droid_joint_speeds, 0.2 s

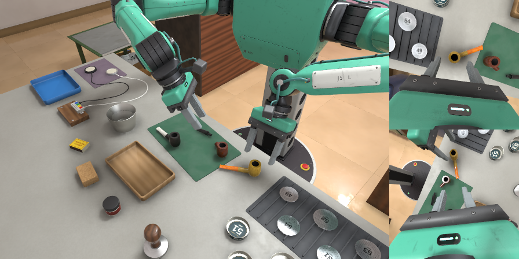R joints 96 19 -90 83 -62 76 -54, 592 47 172, -22 41 -88, 90 44 -2, 40. L joints 112 47 -122 131 63 -67 87, 511 200 71, 43 1 -90, -4 -100 -3, 66. Torso joints 540. Camera 1020 418 644, -55 -50 -67, -65 76 -3

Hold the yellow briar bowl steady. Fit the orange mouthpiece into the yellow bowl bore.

[0.00, -0.01, 0.00, -0.01, 0.00, 0.00, 0.00, 0.64, 0.34, 0.11, 0.21, 0.14, 0.48, -0.20, -0.17, 0.40, 0.000]
